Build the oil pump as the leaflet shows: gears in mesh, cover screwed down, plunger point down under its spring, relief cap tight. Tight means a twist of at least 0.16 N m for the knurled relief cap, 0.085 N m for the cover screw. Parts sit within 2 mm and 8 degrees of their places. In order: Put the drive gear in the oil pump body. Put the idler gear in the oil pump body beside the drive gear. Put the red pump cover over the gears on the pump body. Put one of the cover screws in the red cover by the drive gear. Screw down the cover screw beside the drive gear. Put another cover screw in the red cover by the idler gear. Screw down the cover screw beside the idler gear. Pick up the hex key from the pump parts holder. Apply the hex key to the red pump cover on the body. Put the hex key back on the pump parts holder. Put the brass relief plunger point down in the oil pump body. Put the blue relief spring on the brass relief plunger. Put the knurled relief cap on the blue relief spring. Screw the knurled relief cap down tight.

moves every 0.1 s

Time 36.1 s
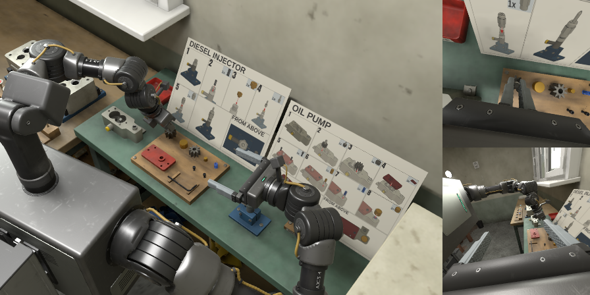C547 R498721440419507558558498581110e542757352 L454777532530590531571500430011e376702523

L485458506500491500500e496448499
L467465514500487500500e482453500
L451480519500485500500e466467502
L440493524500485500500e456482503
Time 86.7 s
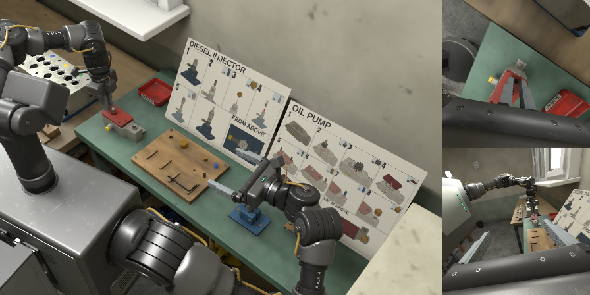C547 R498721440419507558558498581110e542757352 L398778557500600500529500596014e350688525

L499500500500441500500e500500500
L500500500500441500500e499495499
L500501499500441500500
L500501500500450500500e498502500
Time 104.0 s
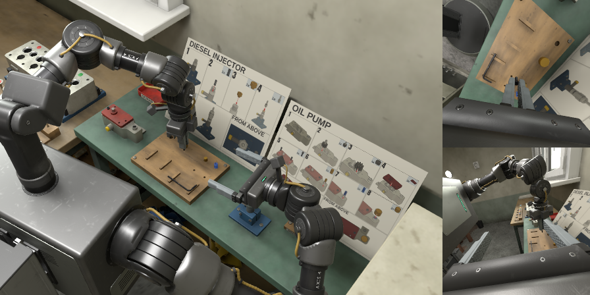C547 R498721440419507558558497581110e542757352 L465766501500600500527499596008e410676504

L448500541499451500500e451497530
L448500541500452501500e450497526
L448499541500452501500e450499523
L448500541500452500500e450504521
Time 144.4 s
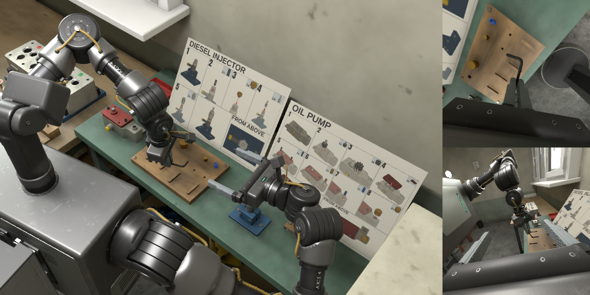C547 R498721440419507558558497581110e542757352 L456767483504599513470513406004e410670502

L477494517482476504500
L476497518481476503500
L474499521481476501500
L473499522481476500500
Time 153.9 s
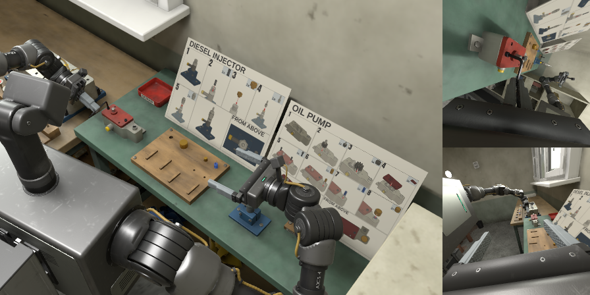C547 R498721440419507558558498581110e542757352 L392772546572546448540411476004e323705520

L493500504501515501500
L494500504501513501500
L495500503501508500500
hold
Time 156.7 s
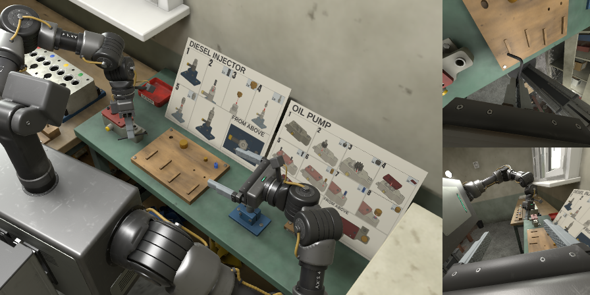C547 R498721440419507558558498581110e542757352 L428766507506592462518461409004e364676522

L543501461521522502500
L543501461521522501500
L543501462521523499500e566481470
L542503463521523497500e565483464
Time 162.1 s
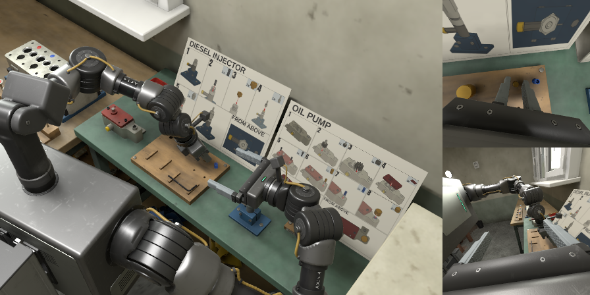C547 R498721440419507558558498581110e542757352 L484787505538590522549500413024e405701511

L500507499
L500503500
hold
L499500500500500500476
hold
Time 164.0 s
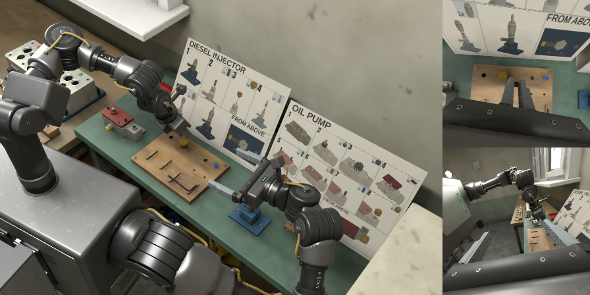C547 R498721440419507558558497581110e542757352 L466766514534589529566500425010e393685516

L436500531499488501500
L437500530500489501500
L437500530500489501500
L438501529500489500500
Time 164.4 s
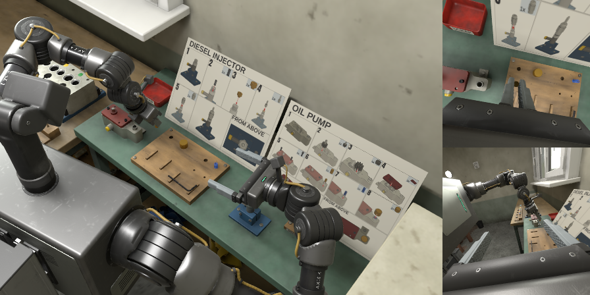C547 R498721440419507558558498581110e542757352 L442766526528590534576500435010e371685523

L442506528500489500500e447502506
L448512525500490500500
L466518516
L483520508
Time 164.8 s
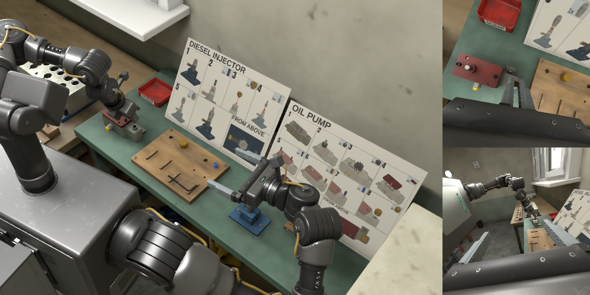C547 R498721440419507558558497581110e542757352 L424771534525590536583500444010e353688525

L495515503
hold
hold
hold
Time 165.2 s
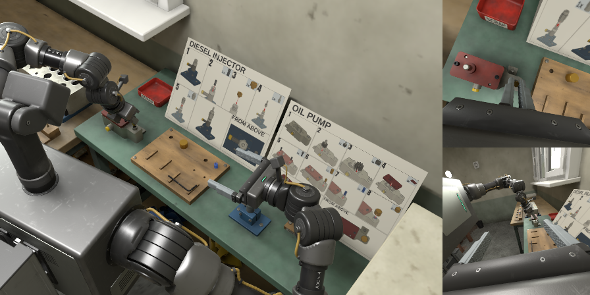C547 R498721440419507558558497581110e542757352 L424774535525590537583500444010e352691525

L500505499
L500510500
L500512500
L500510501
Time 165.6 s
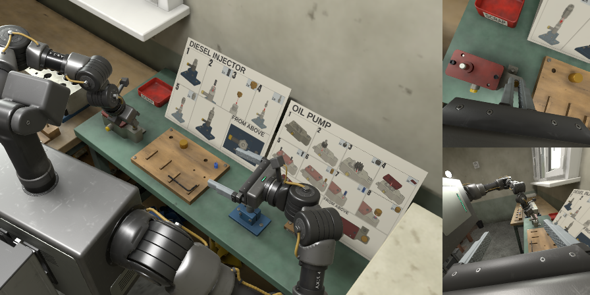C547 R498721440419507558558498581110e542757352 L424777535525590537583500444010e352693525

hold
hold
hold
L500500500500499500510
hold
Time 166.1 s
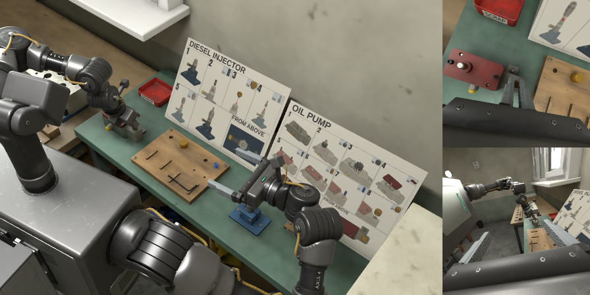C547 R498721440419507558558497581110e542757352 L423779535525590537583500444013e352694525

hold
hold
hold
hold
L500489499500502500500
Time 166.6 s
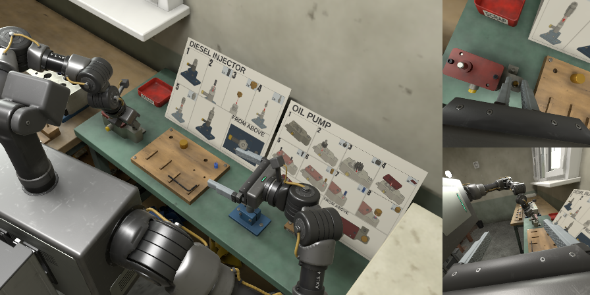C547 R498721440419507558558497581110e542757352 L423778535524590537583500445020e352694525

L503480498500504500504
L518478490500507500500
L535485481500510500500e529488499
L550492474500512500500e546490497
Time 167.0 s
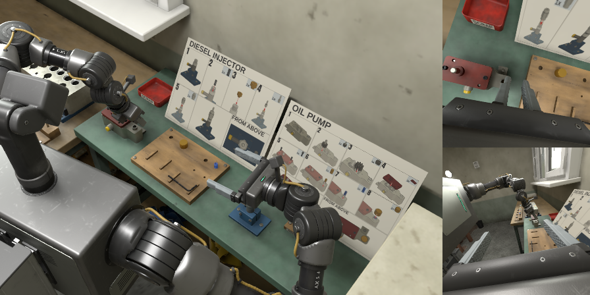C547 R498721440419507558558497581110e542757352 L430772531528590534578500438024e356690525

L555497472500512500500e551495495
L556500470500512500500
L556499470500511500500
L555499470500511500500
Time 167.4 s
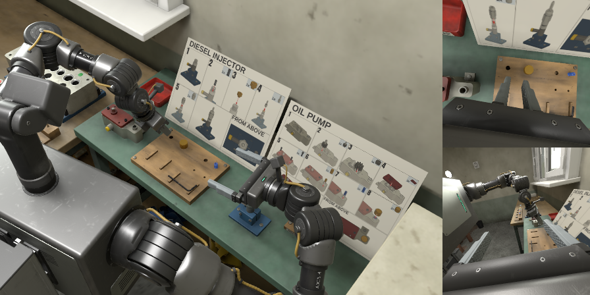C547 R498721440419507558558497581110e542757352 L454771519533590529566500425024e376689522

L555499470500511499500
L555500471500511499500
L556501470500511500500
L555502471500512500500
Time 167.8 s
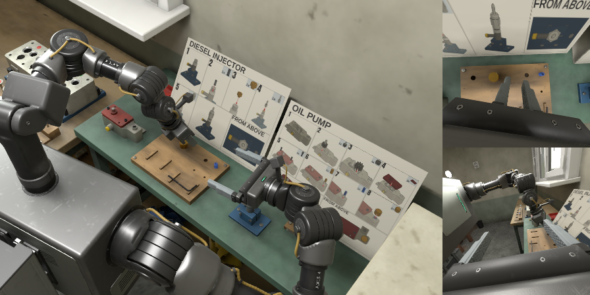C547 R498721440419507558558498581110e542757352 L476771507537590524554500416024e395690516

L552504472501512499500e543504477
L543513476500509499500
L533521482500506499500
L518525490
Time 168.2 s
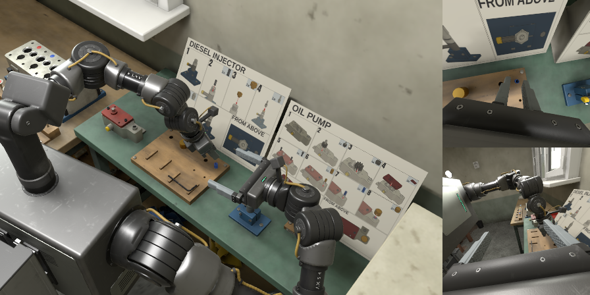C547 R498721440419507558558497581110e542757352 L491776499539590520544500410024e410694507

L507521497
L500514500
hold
hold
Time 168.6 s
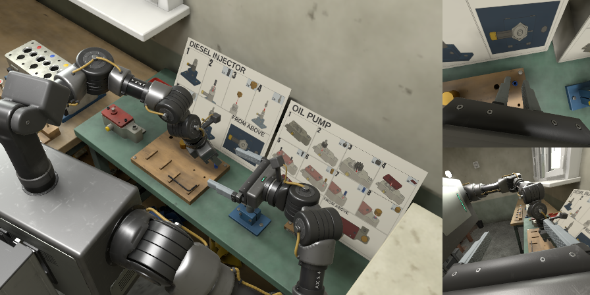C547 R498721440419507558558497581110e542757352 L493782498540590519544500410024e412699506

hold
hold
L500506500
L500512500
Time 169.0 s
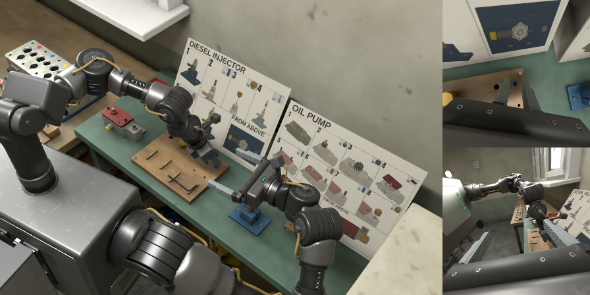C547 R498721440419507558558497581110e542757352 L493783498540590519544500410024e412699506

L500515500
L500513500
hold
L499503500
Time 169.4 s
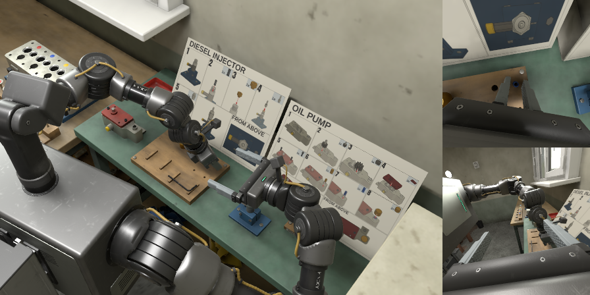C547 R498721440419507558558498581110e542757352 L493787498540590519544500410024e412703506

hold
L500500500500501500476
hold
hold
hold
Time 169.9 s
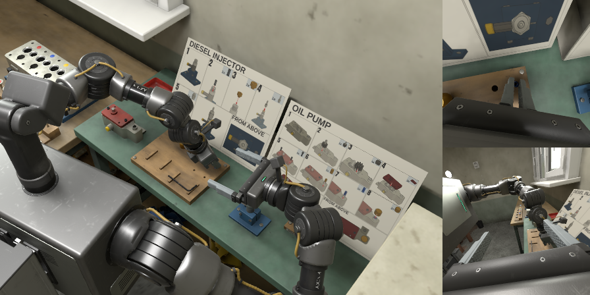C547 R498721440419507558558497581110e542757352 L493787498540590519543500410010e412703506

hold
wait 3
L500488500500499500500
L499475500500498500500
L497458502500495500500
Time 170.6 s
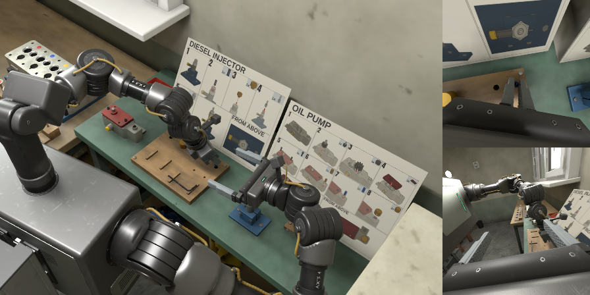C547 R498721440419507558558498581110e542757352 L493781498540589520545500410010e412700506

L491451504500491500500
L475456513500488500500
L457469523500487501500
L444485531500487501500e459483523
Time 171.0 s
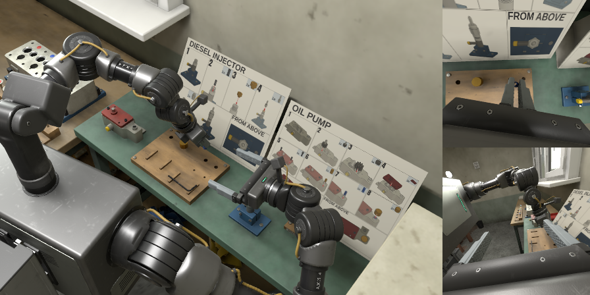C547 R498721440419507558558497581110e542757352 L482766504537589526558500418010e406689510

L440494534500488501500
L438500533500489500500
L439500532500489500500
L439501532500489500500
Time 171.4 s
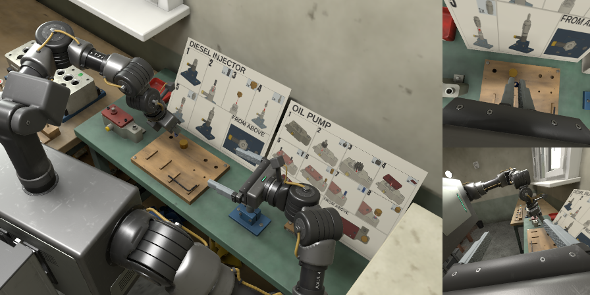C547 R498721440419507558558498581110e542757352 L458765516533589531569500428010e386686519

L439500532500489501500e447490513
L439501533500489501500e447485509
L440501532500490501500e448488506
L444506529499490500500e449500505
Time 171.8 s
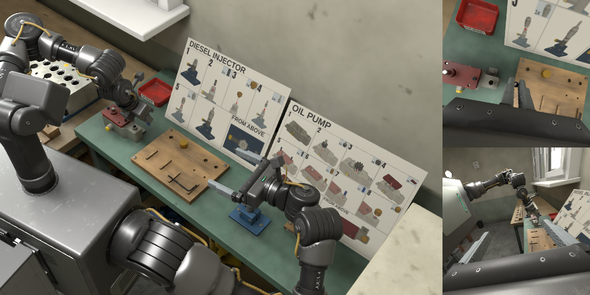C547 R498721440419507558558497581110e542757352 L435766529527589536579500439010e366682523

L452512524500491500500
L468519516
L484520508
L496514503
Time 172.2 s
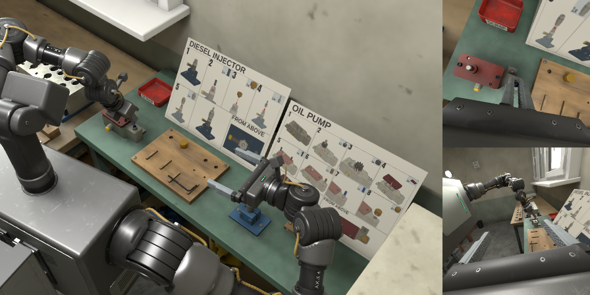C547 R498721440419507558558497581110e542757352 L423772535525589537583500444010e353687525

hold
L500500500500499500500
hold
hold
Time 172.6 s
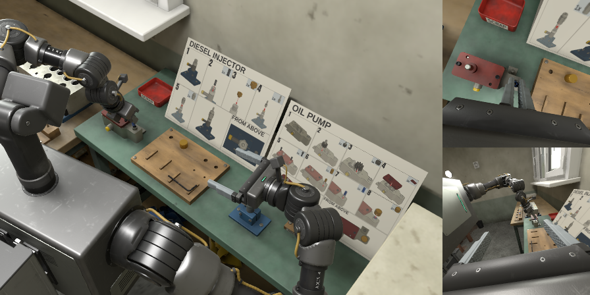C547 R498721440419507558558497581110e542757352 L423773535525589537583500445010e353688525

hold
L500504500
L500507499
L499507499
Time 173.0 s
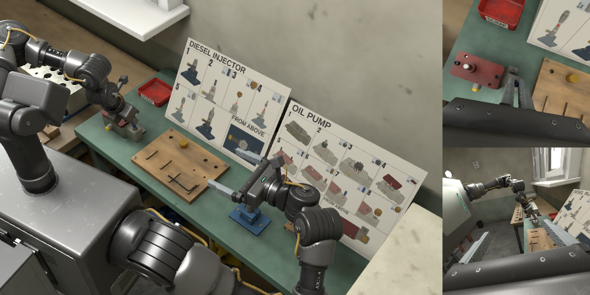C547 R498721440419507558558497581110e542757352 L424775535525589537583500445010e353689525

hold
hold
hold
hold
L500504500
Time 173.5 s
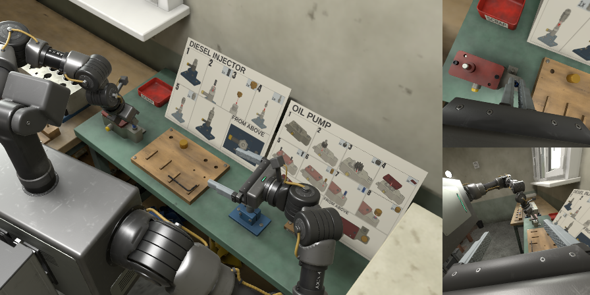C547 R498721440419507558558498581110e542757352 L423775535525589538583500445010e353690525

L500508500
L500509500
L500507500
hold
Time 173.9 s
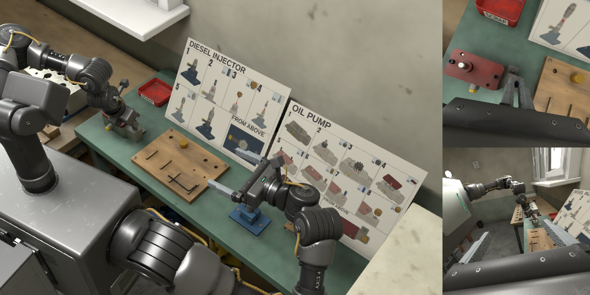C547 R498721440419507558558498581110e542757352 L423778535525589537583500445010e353692525

hold
hold
L500500500500500500510
hold
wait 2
